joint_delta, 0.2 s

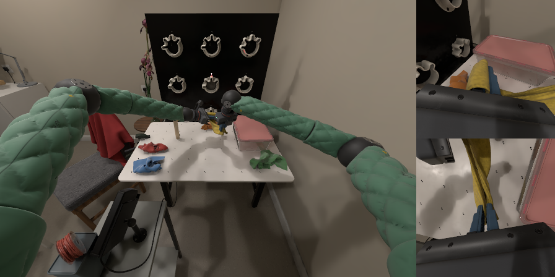R joints 75 32 -73 96 -113 84 34, 879 -52 166, 29 15 -95, 45 -89 0, 7. L joints 98 23 -128 72 -130 -24 38, 1037 -13 157, 44 -85 -28, -89 -40 -21, 4. Torso joints 643. Base. Head 2 36. Camera 155 3 636, 80 3 -60, 4 -100 0

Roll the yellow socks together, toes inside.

R525495507483539544487501 L489513529502476497464496 B500500500 E500500
